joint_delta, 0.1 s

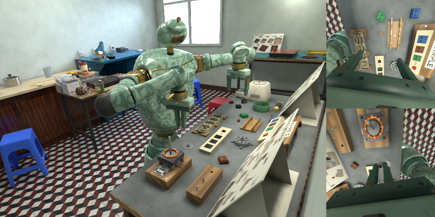R joints 101 61 -73 128 -127 128 98, 407 -249 171, 1 0 -100, -97 -26 -1, 15. L joints 108 44 -76 120 150 -131 28, 430 172 205, 0 1 -100, 99 -13 0, 96. Torso joints 232. Base. Camera 954 -807 581, -70 60 -39, 67 73 -8

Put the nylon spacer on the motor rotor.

R561560477440499541363486 L500500500500500500500500 B500500500
